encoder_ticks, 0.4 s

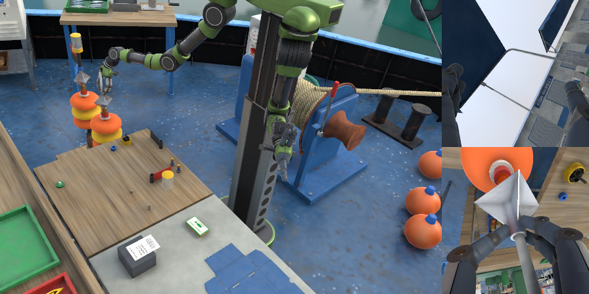R joints 64 32 53 19 -51 -165, 438 -742 1011, 39 27 -88, -27 95 17, 10, tips 0 -14 145, 12 13 145, -12 13 147. L joints 44 -20 141 1 -35 -1, 403 522 1431, 59 55 59, 43 40 -81, 126, tips 0 75 145, 12 -74 147, -12 -74 147. Torso joints 838. Base. Camera 1210 1039 2178, -55 -56 -63, -76 64 10
2777,2416,2656,2260,1465,171,10,0,-14,145,12,13,145,-12,13,147,2543,1817,3652,2057,1652,2040,126,0,75,145,12,-74,147,-12,-74,147,838,0,0,2048

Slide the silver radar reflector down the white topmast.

2778,2416,2655,2263,1465,169,17,0,-18,145,12,17,146,-12,18,148,2544,1817,3652,2057,1651,2040,126,0,75,145,12,-74,147,-12,-74,147,838,0,0,2048
